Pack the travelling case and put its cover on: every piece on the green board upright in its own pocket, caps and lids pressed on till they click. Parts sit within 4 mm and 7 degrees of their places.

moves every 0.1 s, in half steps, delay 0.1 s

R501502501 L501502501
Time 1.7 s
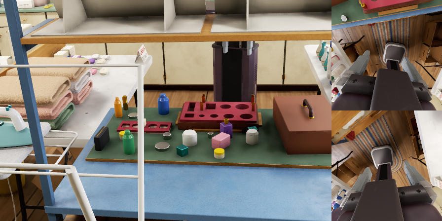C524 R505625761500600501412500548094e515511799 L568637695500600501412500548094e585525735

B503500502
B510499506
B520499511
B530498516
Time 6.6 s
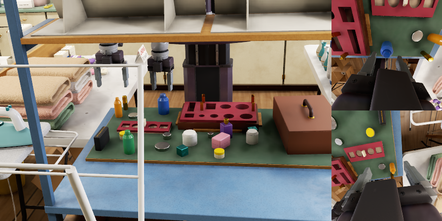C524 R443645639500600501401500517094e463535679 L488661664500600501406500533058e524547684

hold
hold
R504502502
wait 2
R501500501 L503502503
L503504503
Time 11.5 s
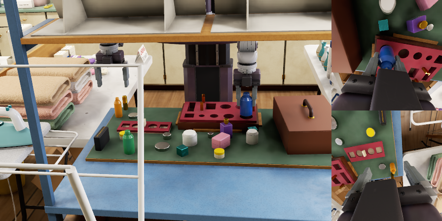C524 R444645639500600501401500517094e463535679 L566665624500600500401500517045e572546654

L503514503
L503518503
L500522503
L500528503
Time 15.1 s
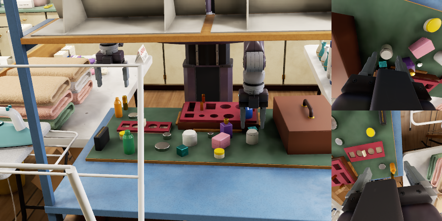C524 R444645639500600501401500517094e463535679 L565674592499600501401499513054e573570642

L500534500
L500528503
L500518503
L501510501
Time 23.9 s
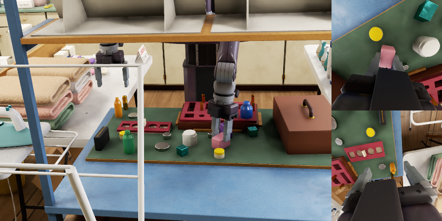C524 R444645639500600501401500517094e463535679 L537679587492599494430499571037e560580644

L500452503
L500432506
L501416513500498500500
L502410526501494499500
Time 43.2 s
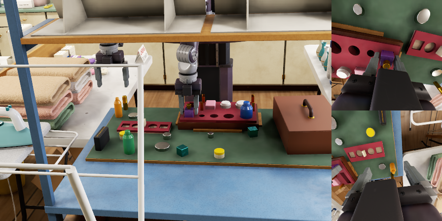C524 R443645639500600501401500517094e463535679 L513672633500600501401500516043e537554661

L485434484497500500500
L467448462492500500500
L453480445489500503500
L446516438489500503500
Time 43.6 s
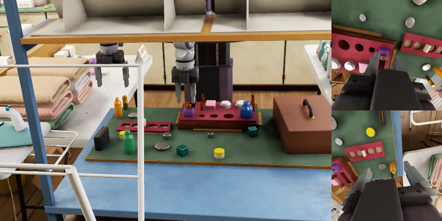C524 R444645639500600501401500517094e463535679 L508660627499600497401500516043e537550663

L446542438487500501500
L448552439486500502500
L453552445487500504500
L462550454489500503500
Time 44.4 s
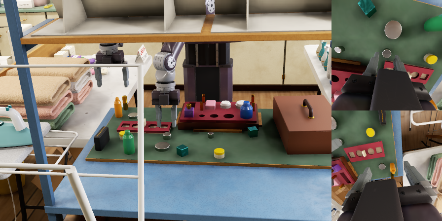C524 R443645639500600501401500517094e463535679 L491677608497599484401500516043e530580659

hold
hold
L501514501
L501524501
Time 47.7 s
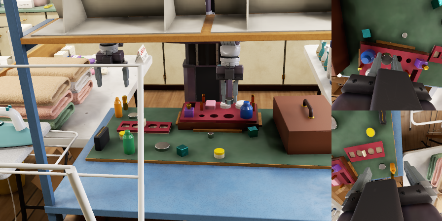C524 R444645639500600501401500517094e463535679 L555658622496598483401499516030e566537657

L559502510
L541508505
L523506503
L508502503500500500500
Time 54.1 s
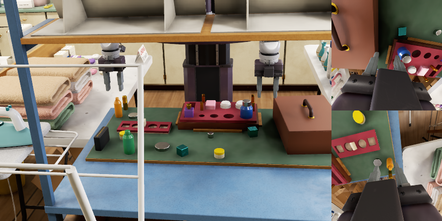C524 R443656655500600500402500521042e458537682 L588655617499600501402499517045e588539654

R496528534500502500500 L553494486
R499522523 L536498491
R500512511 L518500496
hold
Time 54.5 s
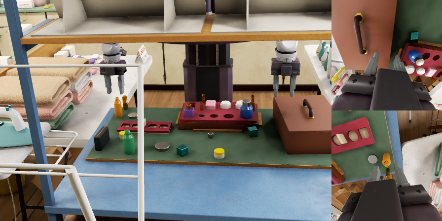C524 R442661661501600500402500522042e455539682 L598654614499600501401499517045e593540654

hold
hold
hold
hold
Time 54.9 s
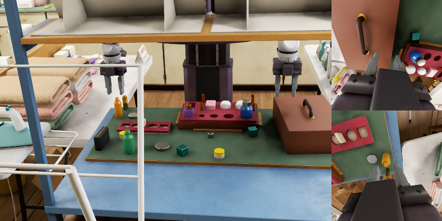C524 R442661661500600500402500522042e456539682 L598654614499600501402499517045e593540654

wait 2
R501514501
R503530500
R503546500 L499502501
R501556501
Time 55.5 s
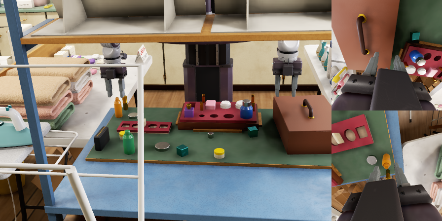C524 R442667661501600501402500522042e454544680 L598654614499600501401499517045e593540654

R500556503
R500548503 L500500503
R500534503
R501520501
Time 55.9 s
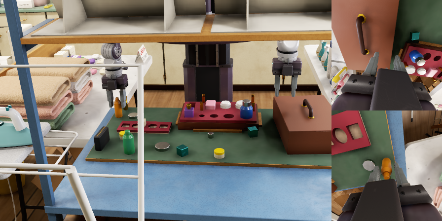C524 R442677661501600501402500522042e452553676 L598653614499600501401499517045e593540654

R501510501
hold
hold
R500502503501502501480
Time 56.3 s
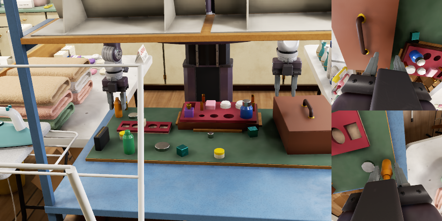C524 R442678661500600500402500522042e452554676 L598653614499600501401499517045e593540654

hold
R500500500500500500500
hold
R501500501
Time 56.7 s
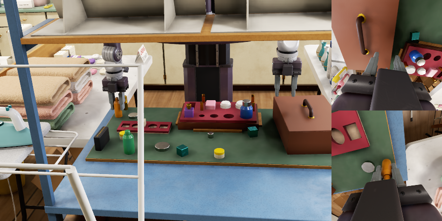C524 R442678661500600501403500522029e452554676 L598653614499600501401499517045e593540654

R506490500500500500490
R514478498500498500500
R533470491500494500500
R554468484500488500500
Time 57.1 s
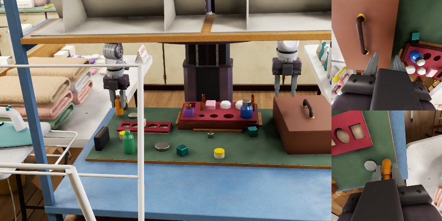C524 R446674660500600501402500520029e456550676 L598653614499600501401499517045e593540654

R574468476500484500500
R586470471499484499500
R591472471499484499500
R591474471499482499500
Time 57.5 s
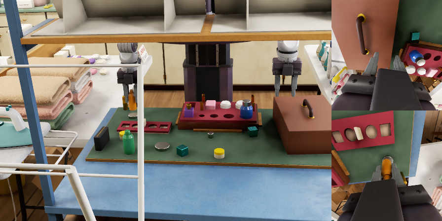C524 R463667654499600501400499509029e470543673 L598654614499600501401499517045e593540654

R593474470501482499500
R594474468501482499500
R593474470499482499500
R593474470499482499500
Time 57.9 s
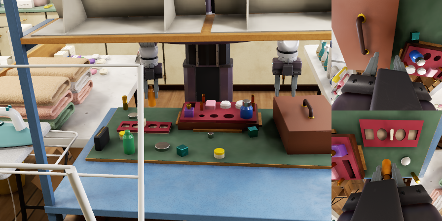C524 R483661647498600501400498495029e486539672 L598654614499600501401499517045e593540654

R593472470500482497500
R593474470500482497500
R593476467500482497500
R593480470500482497500
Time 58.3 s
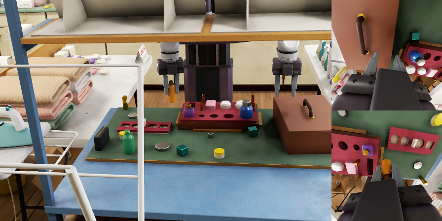C524 R503655640499600501402499482029e499537673 L598654614499600501401499517045e593540654

R594488468499482499500
R596504470500482500500
R590526470500482500500
R583544471500484497500
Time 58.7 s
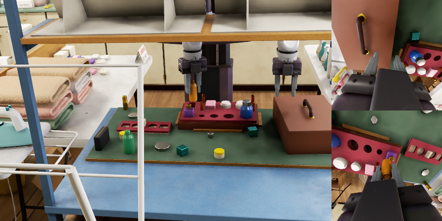C524 R522656634498600501405498469029e511543672 L598653614499600501401499517045e593540654

R570548478500486497500
R557544482497488497500
R540534487
R526526492499496499500
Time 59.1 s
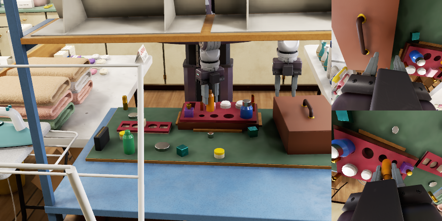C524 R535665629499600501408499461029e519553669 L598654614499600501401499517045e593540654

R511516497
hold
hold
R499500501
hold
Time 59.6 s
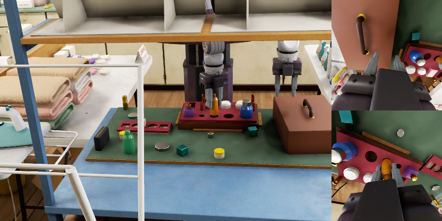C524 R537666629499600501408499460029e520555668 L598654614499600501401499517045e593540654

hold
hold
R496500501
hold
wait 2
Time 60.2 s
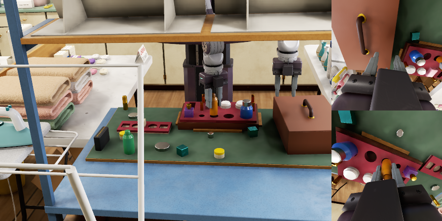C524 R536666629499600501408499460029e519555668 L598654614499600501401499517045e593540654

R501506504
R501512507500498500500
R500518506
R500522503
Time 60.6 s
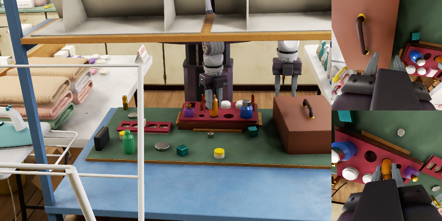C524 R536668629499600501409499459029e520557668 L598654614499600501401499517045e593540654

R499526501
R499530501
R499524501
R500518503
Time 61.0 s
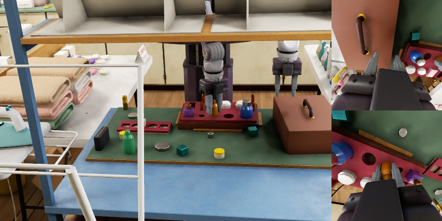C524 R536674629499600501409499459029e520561667 L598654614499600501401499517045e593540654

R500510503
hold
hold
R499504501500500500521
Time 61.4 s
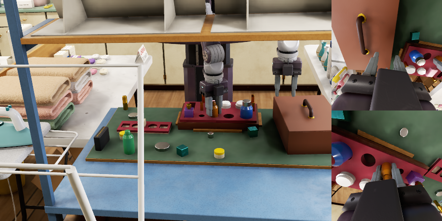C524 R536675629499600501409499459029e521562666 L598654614499600501401499517045e593540654

hold
hold
hold
R500490503
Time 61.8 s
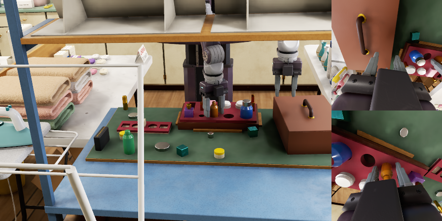C524 R536675629499600501409499459050e521562666 L598654614499600501401499517045e593540654

R500474503
R496452501
R490430498
R473428487497502500500
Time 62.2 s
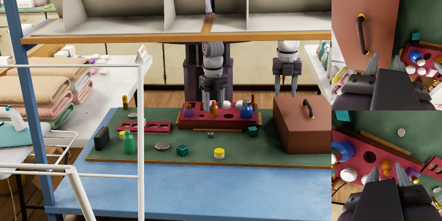C524 R536665629499600500409499459050e519554669 L598654614499600501401499517045e593540654

R447444470493506498500
R425466458492508497500
R412486451490510498500
R408498450490510498500
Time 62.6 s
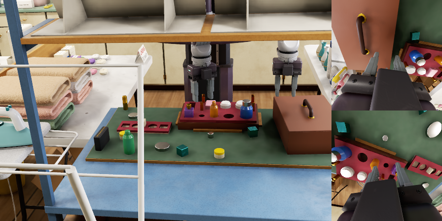C524 R521657620501600494407499464050e509548668 L598654614499600501401499517045e593540654

R409502448490508498500
R408502450489508500500
R407502448489510500500
R408502447489510497500
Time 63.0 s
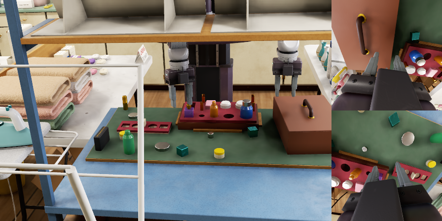C524 R501657609502599487404498471050e496550664 L598654614499600501401499517045e593540654

R408502447489510497500
R407502448487510498500
R407502448487510498500
R408502447489508497500
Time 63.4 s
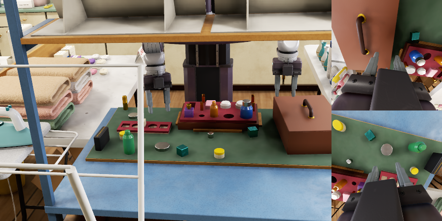C524 R481657598503598479402498478050e484555661 L598653614499600501401499517045e593540654

R409504448489508497500
R416504453489510497500
R426504460490508498500
R444510467492506500500
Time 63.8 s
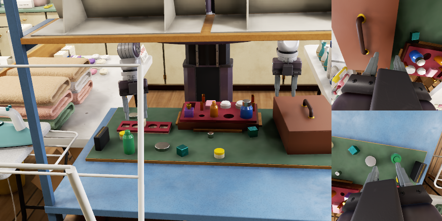C524 R463658587504596473401500484050e473564660 L598653614499600501401499517045e593540654

R467518479494504500500
R483518491
hold
hold
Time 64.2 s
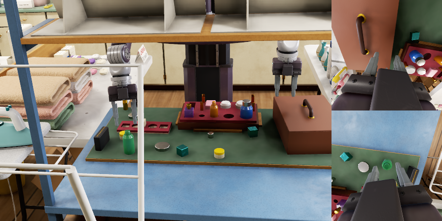C524 R458660584504596471401500486050e471570659 L598654614499600501401499517045e593540654

hold
hold
R501514501499500499500
R503530500
